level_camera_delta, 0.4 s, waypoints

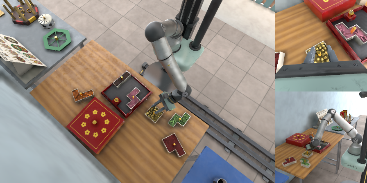R 112 1051 326, -69 67 -28, -38 0 93, 36. Base. Camera 1141, 0 92 39, 100 0 0

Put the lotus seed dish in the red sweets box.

R509507494500498500500 B500500500
